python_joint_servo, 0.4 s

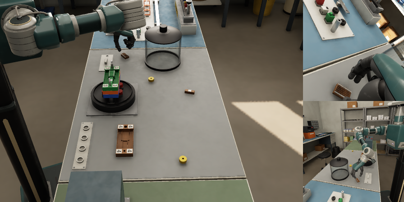R joints 91 -1 -113 99 -132 70 -78, 468 192 52, 0 0 -100, 97 23 0, 35, tips 15 22 124, 23 72 125, 6 72 125, -10 40 66, -21 39 60. Torso joints 736. Base. Camera 106 -1089 832, 28 71 -65, 93 -37 0
arm.servo_j([1.588, -0.022, -1.975, 1.721, -2.312, 1.222, -1.363])
arm.gripper.move(0.035)
arm.move_thumb(0.015, 0.022, 0.124)
arm.move_index(0.023, 0.072, 0.125)
arm.move_middle(0.006, 0.072, 0.125)
arm.move_ring(-0.010, 0.040, 0.066)
arm.move_little(-0.021, 0.039, 0.060)
torso.move(0.736)
base.move(0.000, 0.000, 0.000)

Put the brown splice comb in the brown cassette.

arm.servo_j([1.587, -0.017, -1.976, 1.725, -2.314, 1.220, -1.363])
arm.move_thumb(0.014, 0.022, 0.124)
arm.move_index(0.024, 0.071, 0.125)
arm.move_middle(0.007, 0.072, 0.125)
arm.move_little(-0.021, 0.040, 0.060)
